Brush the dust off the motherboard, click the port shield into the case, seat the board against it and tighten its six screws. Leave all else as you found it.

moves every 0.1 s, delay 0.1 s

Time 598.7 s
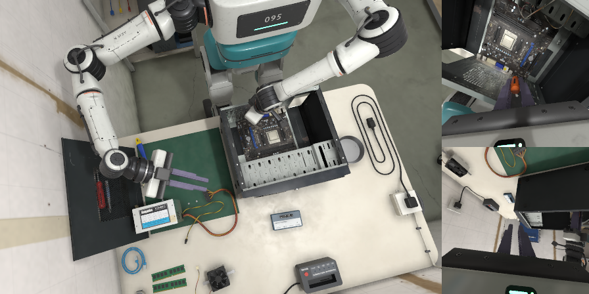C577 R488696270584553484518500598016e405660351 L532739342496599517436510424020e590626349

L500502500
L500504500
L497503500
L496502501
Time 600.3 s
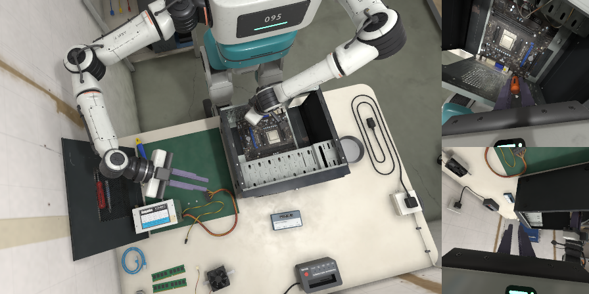C577 R488696270584553484518500598016e405660351 L532740342495598517434510425020e591627349

L500500500499503500500
L500501500499517503500
L500501500498530505500
L500502500499522504500
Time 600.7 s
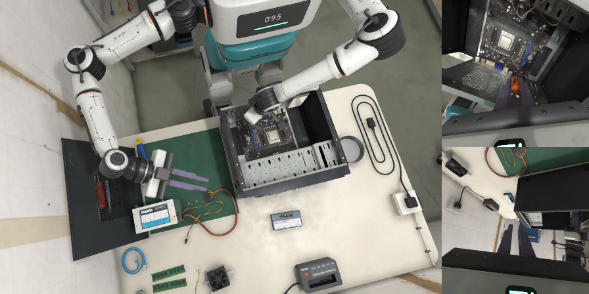C577 R488696270584553484518500598016e405660351 L532740342496598517422507438020e592629348

hold
L500502500500502500500
hold
hold
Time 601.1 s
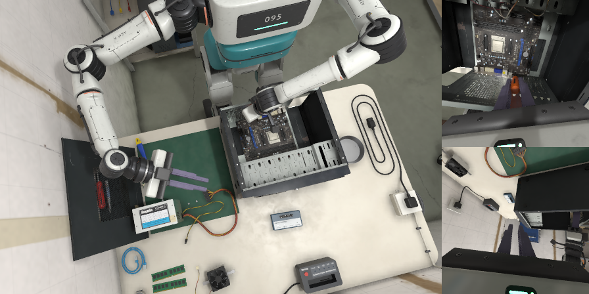C577 R488696270584553484518500598016e405660351 L532740342496598517414505449020e593630348

L500502501499517503500
L500502501498531505500
L500502500499523504500
L500502500500509502500
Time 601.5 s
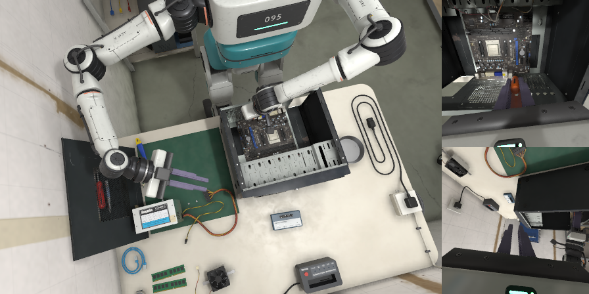C577 R488696270584553484518500598016e405660351 L531740342496599517403500474020e595632347

hold
hold
L500502501499517503500
L500502501498531505500
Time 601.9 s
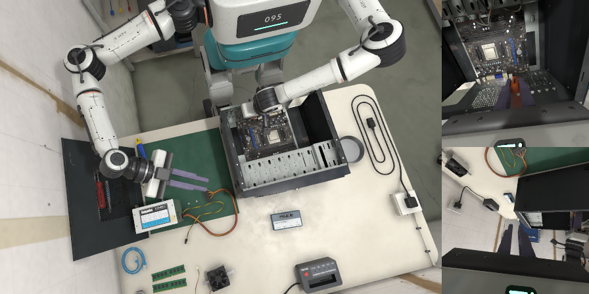C577 R488696270584553484518500598016e405660351 L531740342496598517402499481020e596633347

L500502500499523504500
L500502500500509502500
hold
hold
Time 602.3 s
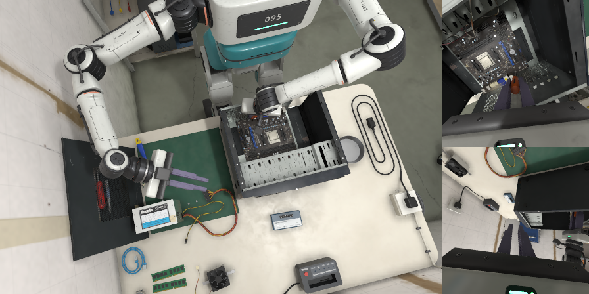C577 R488696270584553484518500598016e405660351 L531740342496598517401494509020e597635347

L500502500499517503500
L500502500499531505500
L500502500499523504500
hold
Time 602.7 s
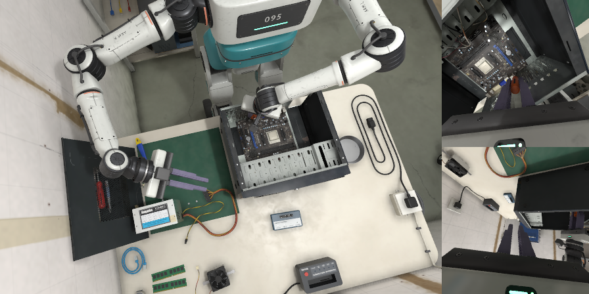C577 R488696270584553484518500598016e405660351 L531740342496598517407490535020e598638346

hold
L500502501499518503500
L500502501498532506500
L500502500499523504500
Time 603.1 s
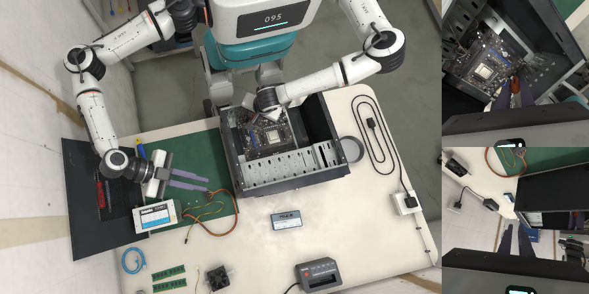C577 R488696270584553484518500598016e405660351 L531740342496599517416487554020e600639346

L500502500500509501500
hold
hold
L500502501499517503500e502501500
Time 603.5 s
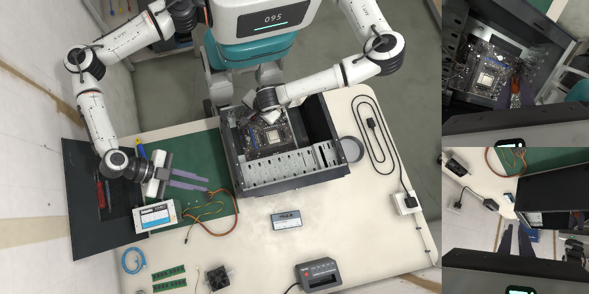C577 R488696270584553484518500598016e405660351 L531740342496598517425486565020e600640346

L500502501499532506500
L500502500499523504500
L500502500500508502500
hold
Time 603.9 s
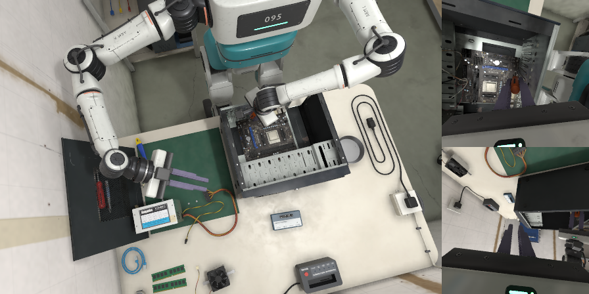C577 R488696270584553484518500598016e405660351 L531740342496598517448483584020e601642346

hold
L500502501499518503500
L500502501498532505500
L500502501499523504500
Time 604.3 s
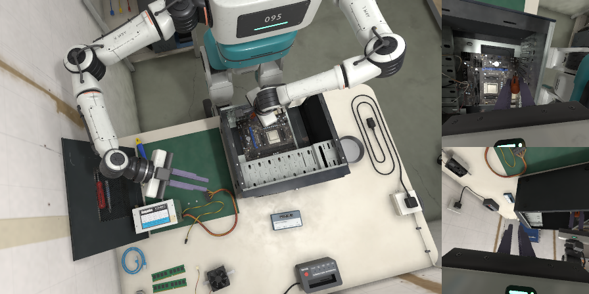C577 R488696270584553484518500598016e405660351 L531740342496598517465483592020e602643345

hold
L500502500500502500500
L500502500500501500500
hold
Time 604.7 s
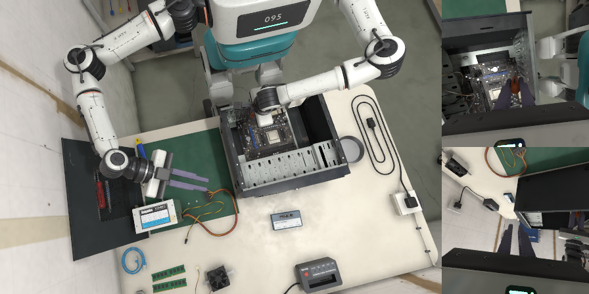C577 R488696270584553484518500598016e405660351 L531740342496598517478483596020e602644345

L500502501500503501500
L500502501499517503500
L500502501499530505500
L500502500499523504500
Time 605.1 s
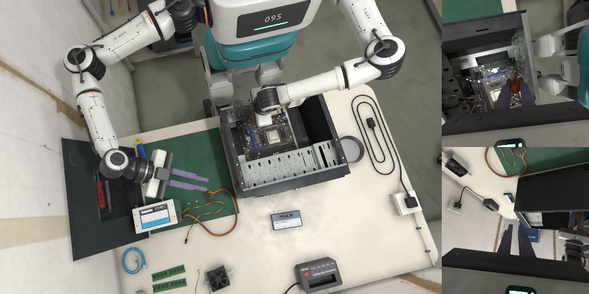C577 R488696270584553484518500598016e405660351 L531740342496599517502483599020e603646345

hold
hold
L500502500499517503500
L500502501499532505500
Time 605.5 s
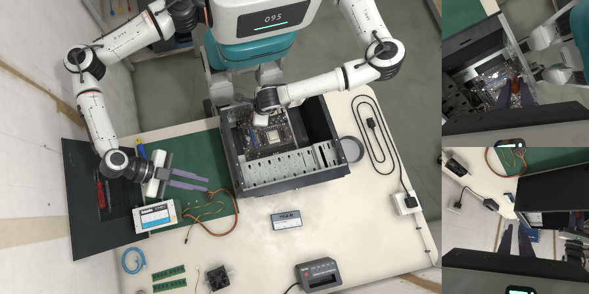C577 R488696270584553484518500598016e405660351 L531740342496598517512484598020e603647345

L500502501499524504500
hold
hold
hold
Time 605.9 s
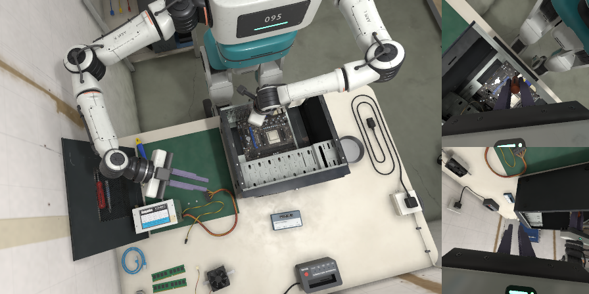C577 R488696270584553484518500598016e405660351 L531740342496599517539486591020e604648345

L500502500499518503500e500500500
L500502500499532505500
L500502500499523504500
hold
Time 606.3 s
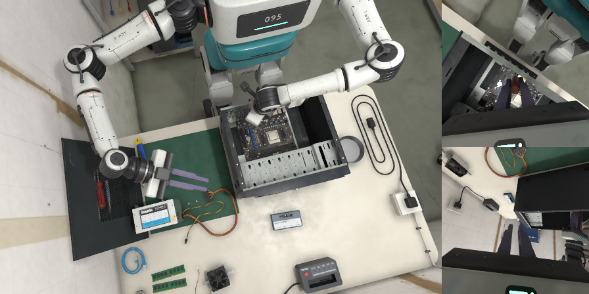C577 R488696270584553484518500598016e405660351 L531740342496598517565490575020e604649345

L500502501500502500500
hold
hold
L500502500499517503500
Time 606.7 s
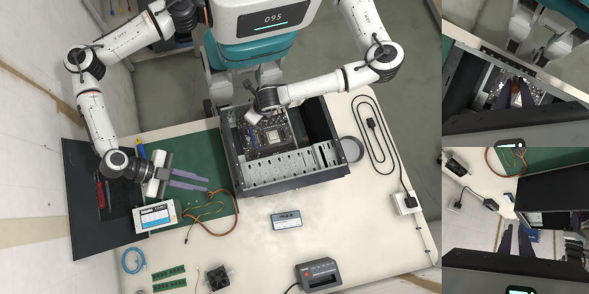C577 R488696270584553484518500598016e405660351 L531740342496598517566490574020e604649345

L500502500499532505500
L500502500499524504500
hold
hold
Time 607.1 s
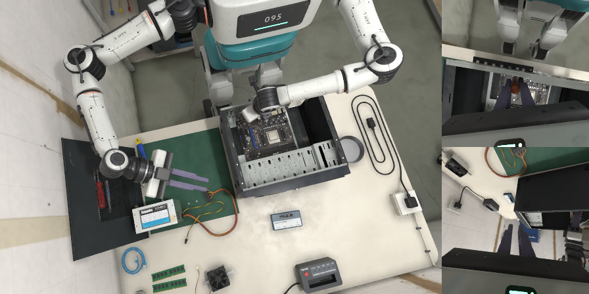C577 R488696270584553484518500598016e405660351 L531740342496598517586495551020e604651345

hold
L500502500499518503500
L500502501498532505500
L500502500499523504500
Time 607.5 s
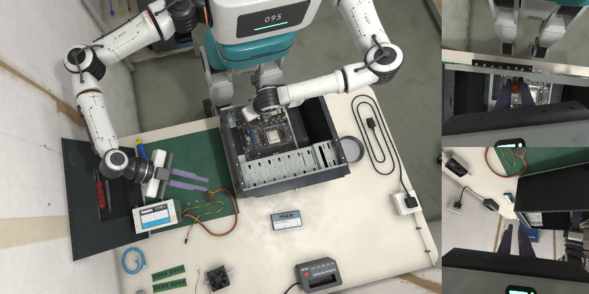C577 R488696270584553484518500598016e405660351 L531740342496598517594498535020e605652345

L501502500
L501502500500502501500
hold
hold
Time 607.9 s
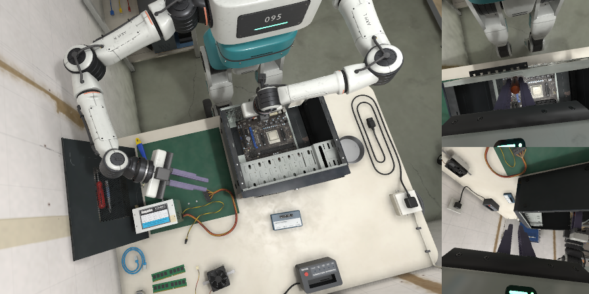C577 R488696270584553484518500598016e405660351 L532740342495598517597501522020e605653345

L500502500499517502500
L500502500498532505500
L500502500499524504500
hold
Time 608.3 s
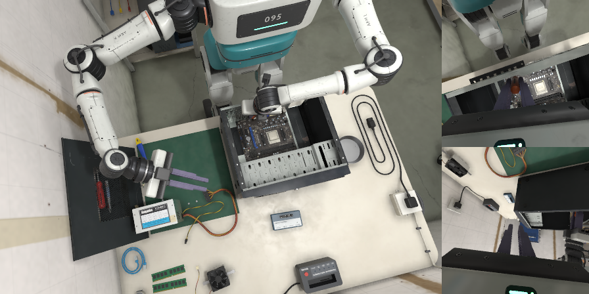C577 R488696270584553484518500598016e405660351 L532740342496598517600505495020e606654345

hold
hold
L500502501499518503500
L500502501498532505500e500501500
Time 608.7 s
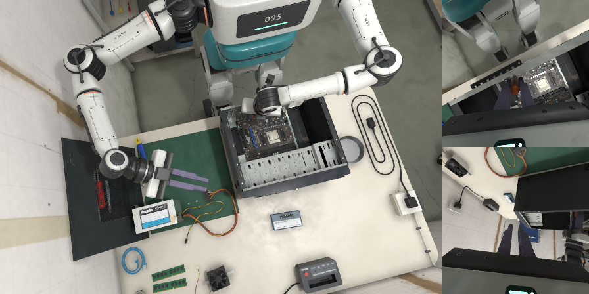C577 R488696270584553484518500598016e405660351 L531740342496598517598507482020e606655345

L500502500499524504500
hold
hold
hold
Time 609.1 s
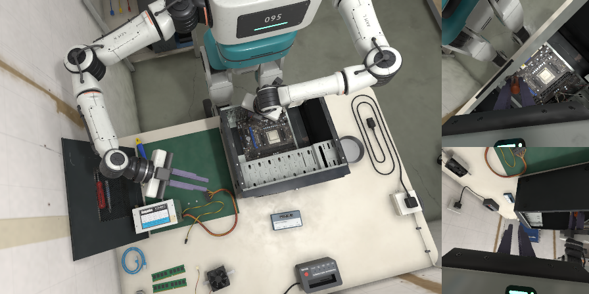C577 R488696270584553484518500598016e405660351 L532740342496598517592511462020e606655345

L500502501499518503500
L500502500498532505500
L500502500499523504500
L500502500499509502500
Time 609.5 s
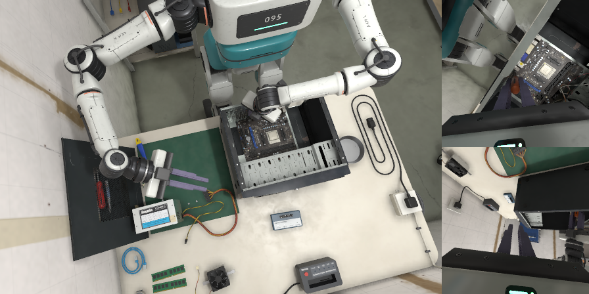C577 R488696270584553484518500598016e405660351 L531740342496598517577514438020e606656345

hold
hold
L500501500500491498500
L500500500501482497500
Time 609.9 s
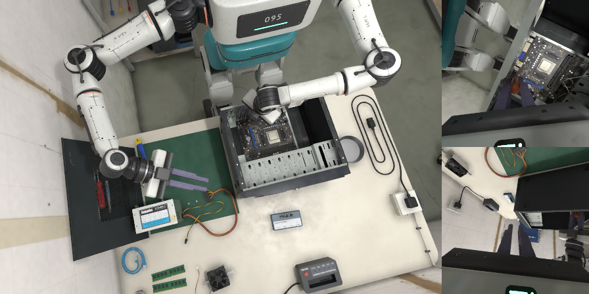C577 R488696270584553484518500598016e405660351 L531740342496599517578513439020e606656345

L500499500501485498500
L500497500500492499500
L500496500500495499500
L500496500500496499500
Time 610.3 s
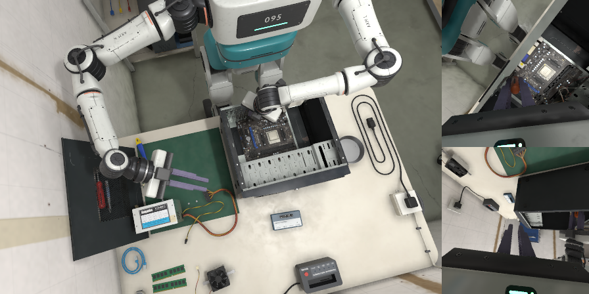C577 R488696270584553485518500598016e405660351 L532739342496599516587512452020e606655345

hold
L500499500500499500500
L500500500
hold
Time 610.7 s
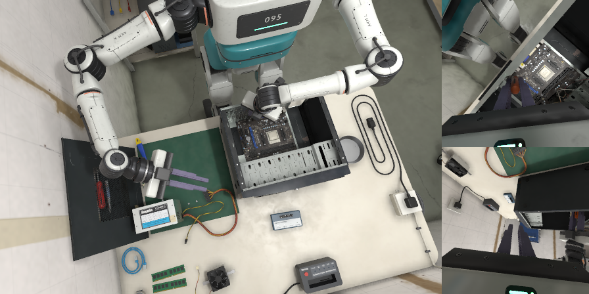C577 R488696270584553484518500598016e405660351 L532739342496599516589511455020e606654345

L500500500500496499500
L500500500501477496500
L500501500502456493500e498491500
L500501500503447491500
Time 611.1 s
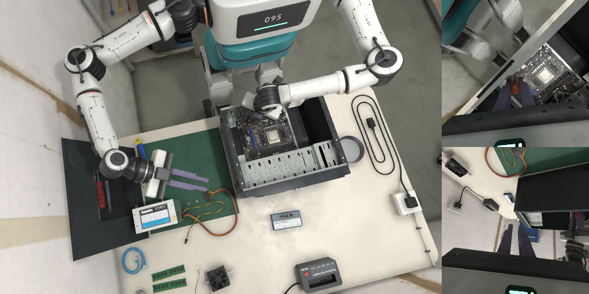C577 R488696270584553484518500598016e405660351 L532739342496599516597508478020e606653345

L500500500503446491500
L499500500502445491500
L500500501502445491500
L500500501502445491500
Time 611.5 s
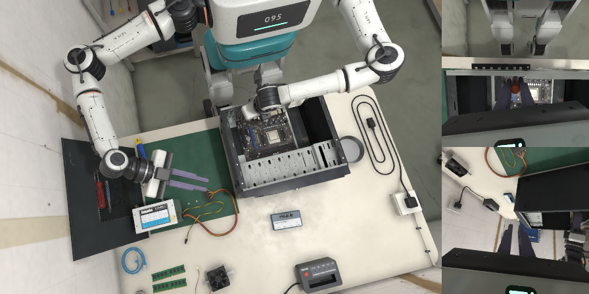C577 R488696270584553484518500598016e405660351 L531739342496599517582494558020e604649345

L500499500503445491500e494489500
L500499499503445491500
L500500499502445491500
L500500500502445490500
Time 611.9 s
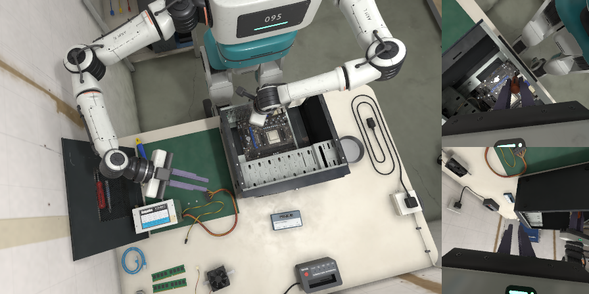C577 R488696270584553484518500598016e405659351 L531739342496598517510484598020e603644346

L500500500502445490500e493484502
L500500500502445491500
L500499500502445491500
L500499500503445491500
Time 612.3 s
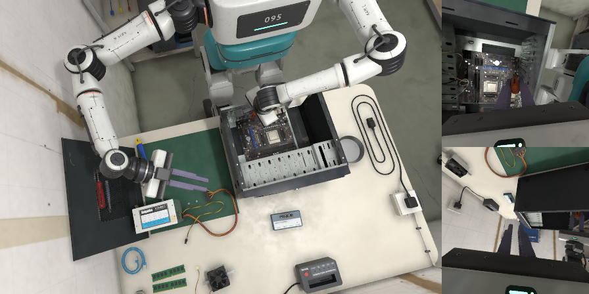C577 R488696270584553485518500598016e405660351 L531739342496599517432485572020e600638346

L500500500503445491500
L500500500502445491500
L500500500502446490500e487481504
L500500500503446490500
